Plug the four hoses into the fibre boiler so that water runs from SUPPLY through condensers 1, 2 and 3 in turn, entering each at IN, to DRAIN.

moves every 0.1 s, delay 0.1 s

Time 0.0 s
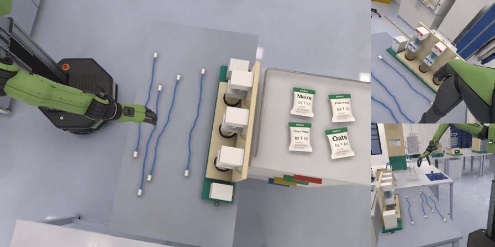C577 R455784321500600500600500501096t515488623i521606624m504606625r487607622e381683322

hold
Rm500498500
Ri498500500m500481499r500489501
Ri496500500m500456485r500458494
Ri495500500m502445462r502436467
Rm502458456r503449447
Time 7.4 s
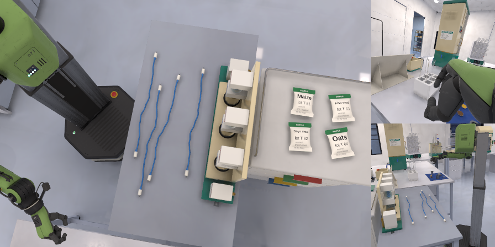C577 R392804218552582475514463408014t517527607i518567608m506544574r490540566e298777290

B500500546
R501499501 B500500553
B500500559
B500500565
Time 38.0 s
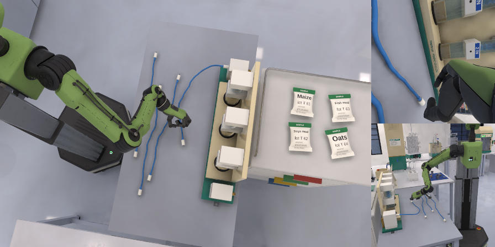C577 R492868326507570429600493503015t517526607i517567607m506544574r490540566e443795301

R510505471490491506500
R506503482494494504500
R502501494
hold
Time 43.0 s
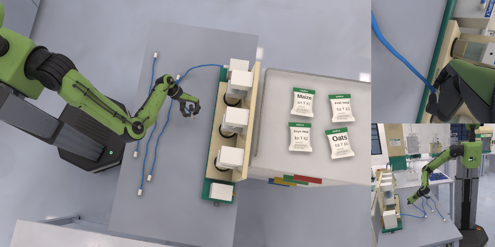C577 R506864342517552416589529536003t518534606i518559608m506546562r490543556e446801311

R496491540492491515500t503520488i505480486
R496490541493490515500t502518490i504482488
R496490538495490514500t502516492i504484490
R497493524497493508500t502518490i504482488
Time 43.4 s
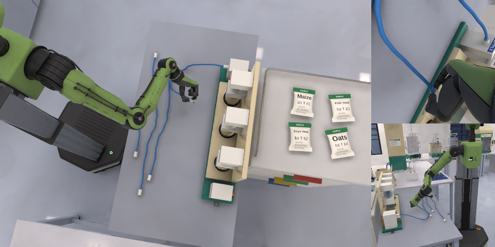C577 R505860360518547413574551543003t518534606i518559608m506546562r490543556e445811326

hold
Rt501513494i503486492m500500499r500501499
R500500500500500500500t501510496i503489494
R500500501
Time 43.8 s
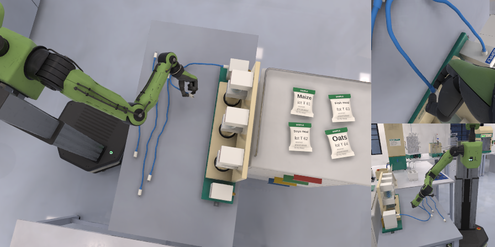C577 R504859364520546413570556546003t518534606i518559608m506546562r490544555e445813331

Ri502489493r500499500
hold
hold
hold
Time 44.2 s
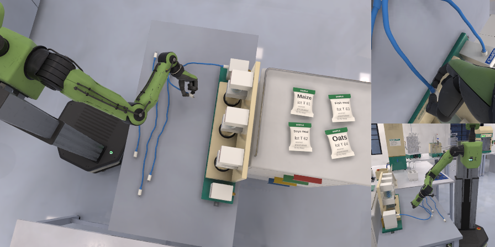C577 R504859364520546413569556546003t517534606i521559608m506546562r490543555e445813331

hold
R500505500e500505501
R500512500e500513501
R499519500e500519501
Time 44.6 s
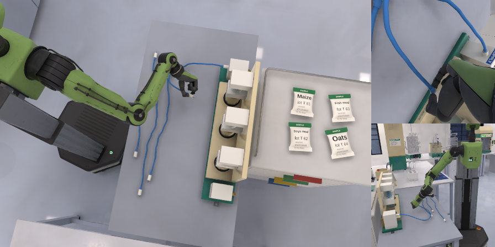C577 R504860364520546413570556545003t518534606i521559608m506546562r490543555e445814331

R500519501e500520501
R500515501e500516501
R500507501
hold
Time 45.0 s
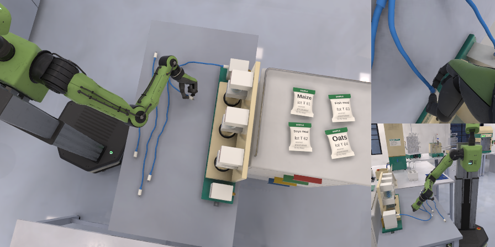C577 R504868364520546413570556545003t518534606i521559608m506546562r490543555e445822331

hold
hold
hold
R507493501494498504500t503510495i500488493m500499501r500500501
R513485502489496509500
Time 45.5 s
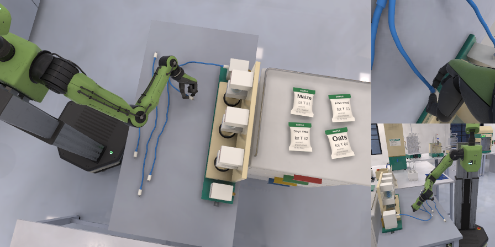C577 R504868364520546413570556546003t518534606i521559608m506546562r490543555e445822331

R516482503488495511500
R515482502489494511500t502513494i503487492
R513481501490493512500t501515492i503485490
R512481501490494512500t502518491i504483489
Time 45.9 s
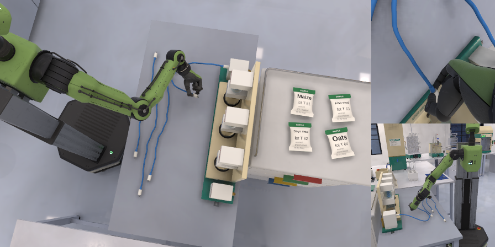C577 R511861364520535408557572540003t520533606i518558608m506545562r490543556e449821339

R511482502491494513500t501515493i503485491
R511482503492494513500t501517491i503483489
R510482503493493514500t501519489i504481487
R509482502493493514500t502521487i505479485
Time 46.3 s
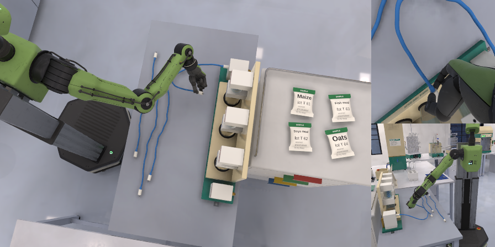C577 R516853365523526406538586534003t520534606i519558608m506545562r490543556e453818347

R510482503494493514500t501519489i504481487
R514483503496493514500t500515492i503485490m500501499r500500499
R521484503498494514500t499511495i502489493r500501499
R526485502501494512500t500511495
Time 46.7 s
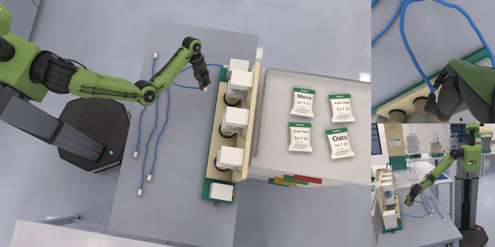C577 R521845366528524407515594529003t520534606i518558608m506545562r490543556e457813355

R527489501503496507500t500514493i503486491
R524495499505497502500t501516492i504484490m500500501r500499500
R515498499t501518490i504482488
hold
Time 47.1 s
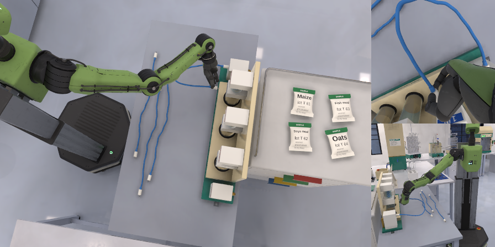C577 R532841367530531410502594533003t519534606i518558608m506546562r490544555e462804362

Rt501515492i504484490
Rt500510495i503488493m500500499r500501500
Rt500510496
Ri502489493
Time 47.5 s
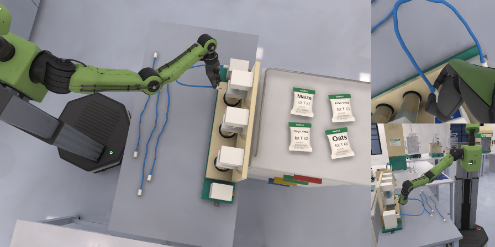C577 R533841367531532410502594534003t519534606i519558608m506546562r490543555e462804363

Ri498488493m500500501
R499500501
hold
hold
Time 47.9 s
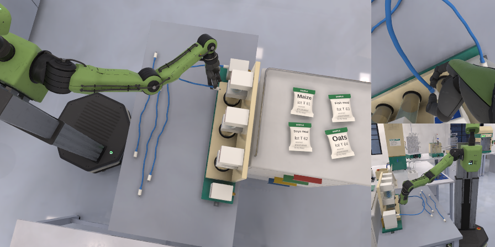C577 R533841367531532410502594534003t517534606i526557608m506546562r490544555e462804363

Rt504510495i494489492r500499501
R500499500
hold
hold
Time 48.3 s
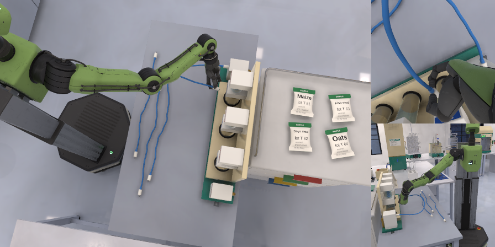C577 R533841367531532410502594534002t518534606i527556608m506546563r490543556e462804363

hold
Rt505511495
hold
hold
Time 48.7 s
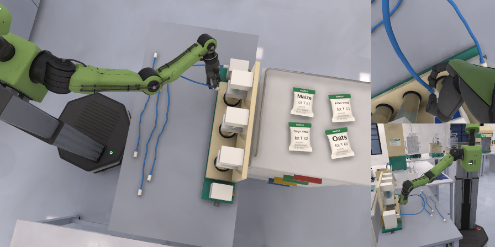C577 R533841367531532410502594534002t518534606i528556607m506546563r490543556e462804363

hold
R501500500500500499500
R504500498501500493500
R507499497501499486500
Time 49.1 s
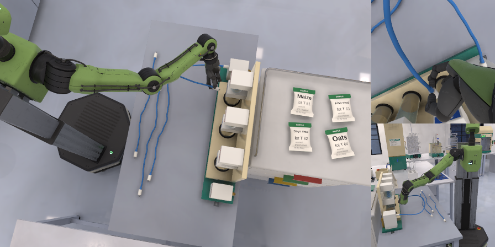C577 R533841367531532410503594534003t519533607i528556608m506546563r490543556e462804363

R508499498502497483500
R507499499503496483500t504513493i494488491
R505498502504496483500t504515492i494485490
R502498504504495484500t504513494i496487492
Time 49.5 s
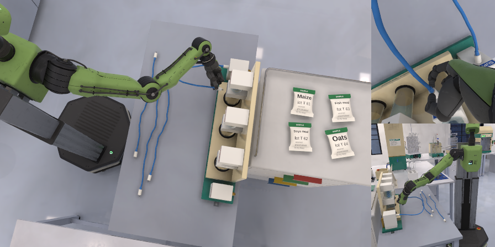C577 R537840366541526412523590537003t520533607i525557608m506546563r490543556e460808354

R500499503503496490500t502515492
R500499501t500513494i502490495r500500499
Rt500512494i502491495
Rt499511495
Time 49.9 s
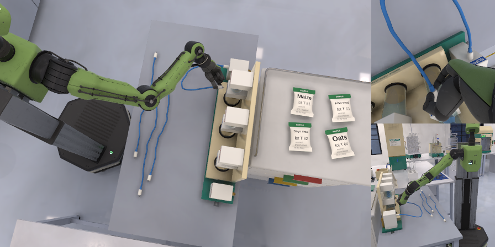C577 R538839367549523416534584543003t523533606i518558608m506546563r490543556e459810347

hold
hold
hold
hold
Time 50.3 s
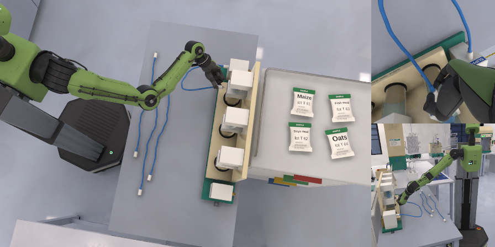C577 R538839367549523416534584542004t522533606i519558608m506546563r490543555e459810347

hold
hold
hold
hold
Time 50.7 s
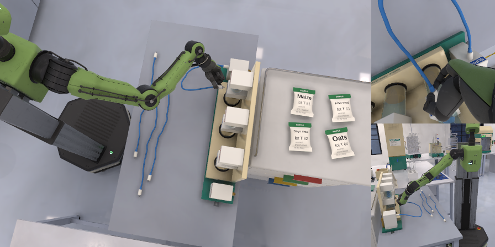C577 R538839367549523416534584542004t522533606i519558608m506546563r490543555e459810347

hold
hold
Rt499511494r500500501
hold
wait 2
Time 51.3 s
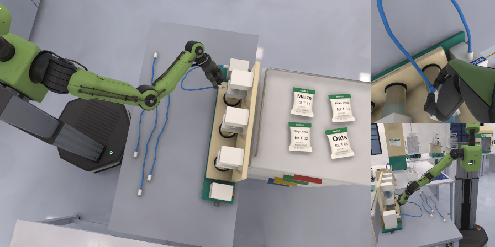C577 R538839367549523416534584542004t521533606i519558608m506546563r490543556e459810347

hold
R502500498498501506500
R504500496496502513500
R504501497495502516500
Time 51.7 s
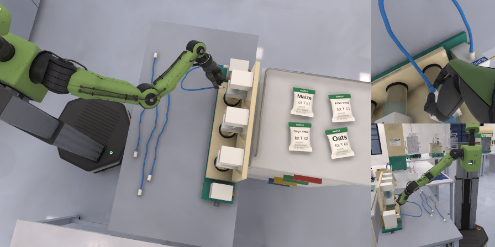C577 R538840366546524415529587540004t521534606i519558608m506546563r490543556e459810349

R502501498496501516500t499513494i502487493
R499501499497500516500t500515492i503485491
R497501501498499516500t500518490i503483489
R495501503499498516500t501517491i504484490
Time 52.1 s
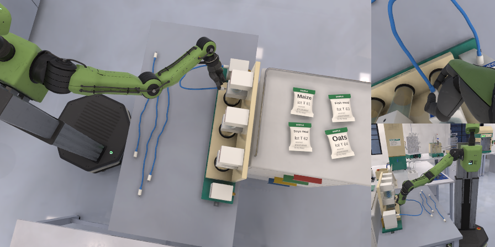C577 R539840366539530413508593535003t520534606i518558608m506546563r490543556e462805359

R494500504499498515500t500512494i503488493m500500499r500501499
R496500503500499510500t499510495i502489494
hold
Ri499489493
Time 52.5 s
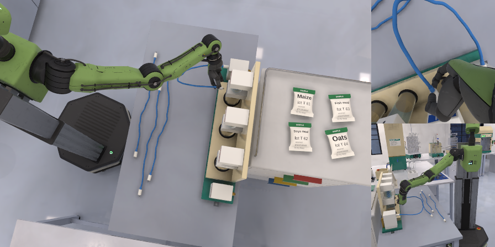C577 R537841367535536413490593534004t519534606i520558608m506546562r490544555e464800366

hold
hold
hold
hold
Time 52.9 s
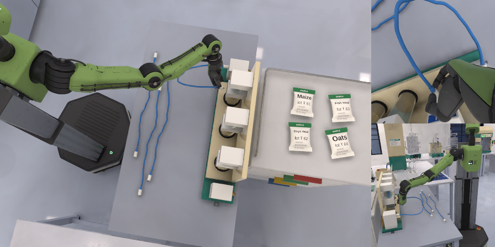C577 R537841367535536414490593535004t518534606i520558608m506546562r490544555e464800366

R500499500
hold
hold
hold
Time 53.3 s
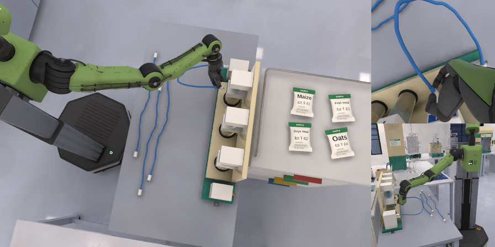C577 R537841367535536414490593535004t518534606i520558608m506546562r490544555e464800366

hold
hold
hold
R502499500501503494500
R504499500502505488500
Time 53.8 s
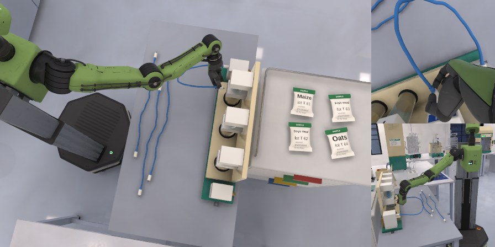C577 R537841367535536414490593535004t518534606i520558608m506546562r490544555e464800366

R506500499502504491500
R507500498502502496500
R507499499502501498500
R506500500502500499500
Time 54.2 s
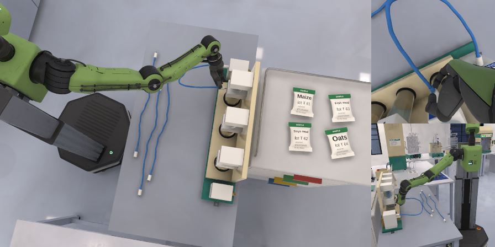C577 R539841366535534413503593538004t519534606i520558608m506546562r490544555e463801364

R505499500t501513494i501487491m500499501r500499501
Rt502515493i502485490
Rt501517491i501483488
Rt502520490i500481487
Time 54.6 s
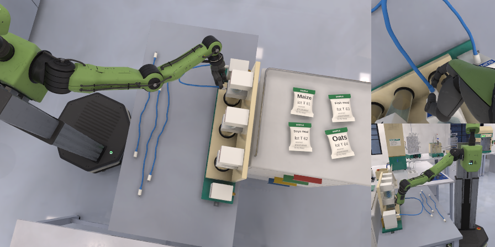C577 R541840366535535413504592539003t520534606i523558607m506545562r490543556e464800365

Rt502521488i504479485
Rt502522487
hold
hold
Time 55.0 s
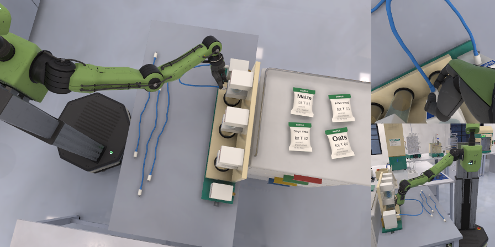C577 R540841366535536413504592539003t520534606i518559608m506545563r490543556e464800365

R503498498499497499500
R503499497497493498500
R505498496497494498500
R507498496500497499500
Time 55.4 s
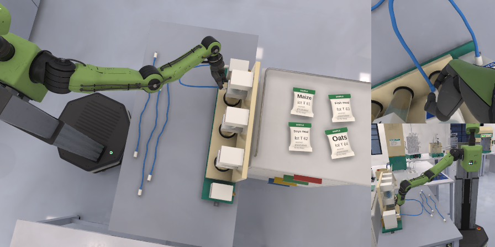C577 R541841366539533414503593537002t521534606i518559608m506545563r490543556e463802363

R507497498
hold
R506497498
hold
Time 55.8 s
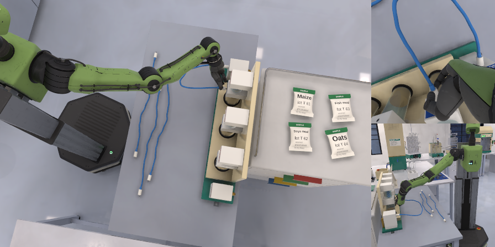C577 R541841366541532415502593536002t522535605i518559608m506545563r490543556e463802363

hold
hold
hold
R507495497501499506500
R508493497502498512500
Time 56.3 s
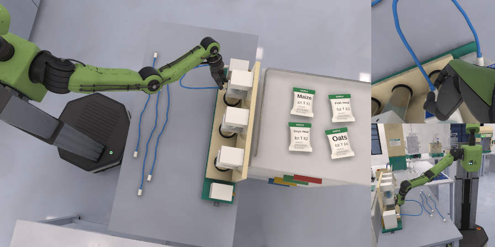C577 R541841366541533415501593537002t523535605i518559608m506545563r490543556e463802363

R509493497503498509500
R510495496503499503500
hold
hold
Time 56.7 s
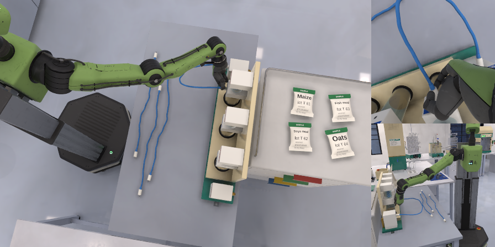C577 R543841366539540417489591539001t523536605i518560608m506545563r490543556e466795368

hold
hold
hold
R503498499500500499500
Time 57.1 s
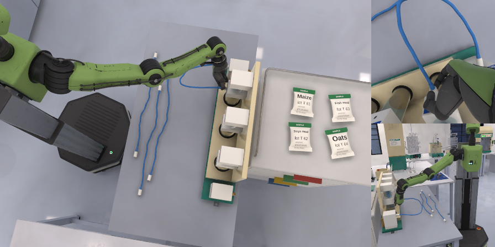C577 R543841366539540417489591539001t523536605i518560608m506545563r490543556e466795368

R501498499
R498498500499501500500
R496499501498501500500
hold
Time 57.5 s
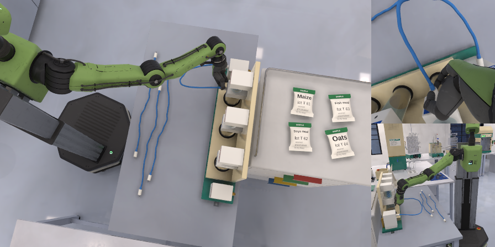C577 R542840366539539416489592538001t522536606i518560608m506545563r490543556e465796367

Rt499520486
hold
R497498502500500500500
hold
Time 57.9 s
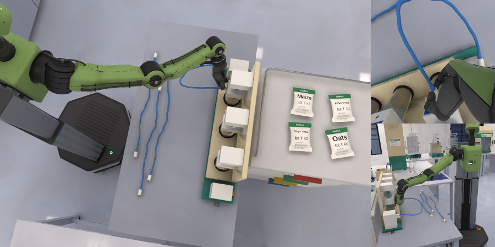C577 R542840365539538416490592537002t521536606i518560608m506545563r490543556e465796367

R498499502
R498499501
Rt500516490i504482489
Rt500506497i501493497
Rt500499500i500501500
